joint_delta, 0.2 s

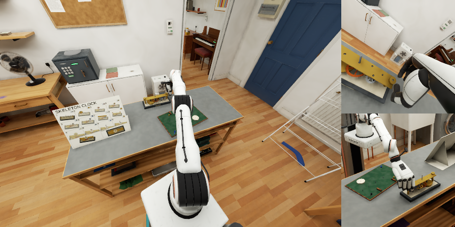R joints 29 69 34 1 50 -36, 856 -373 85, 0 0 -100, 97 -23 0, 12, tips 24 42 155, 25 90 157, 9 62 105, -14 57 94, -31 55 85. Torso joints 535. Camera 12 113 783, 60 -36 -72, -52 -86 0

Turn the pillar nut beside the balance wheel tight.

R491493515499486513501t500501500i500500500m500501500l500500500
